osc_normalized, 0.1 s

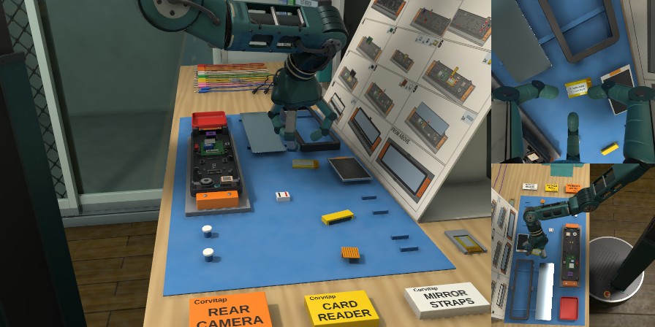R 362 360 47, 4 11 -99, 90 -43 -1, 48, tips 0 -33 137, 28 16 137, -28 16 137. Base. Camera 594 -423 370, -37 83 -41, 92 40 -2

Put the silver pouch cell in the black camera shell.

[0.004, -0.003, -0.006, -0.017, 0.029, -0.191, 0.34, 0.000, 0.000, 0.000, 0.000, 0.000, 0.000, 0.000, 0.000, 0.000, 0.000, 0.000, 0.000]
